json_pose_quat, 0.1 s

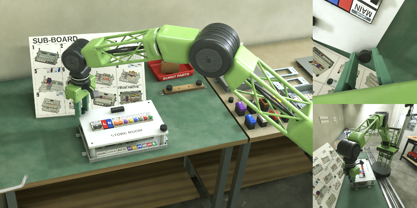R 1070 204 79, 1 0 -100, -2 100 0, 31. Base. Camera 176 1213 1165, 40 -68 -61, -84 -54 5
{"arm": {"position": [1.070, 0.204, 0.079], "rotation": [0.003, -0.012, 1.000, -0.002], "gripper": 0.031}, "base": [0.000, 0.000, 0.000]}

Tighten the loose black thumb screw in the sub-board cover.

{"arm": {"rotation": [0.003, 0.062, 0.998, -0.002], "gripper": 0.010}}
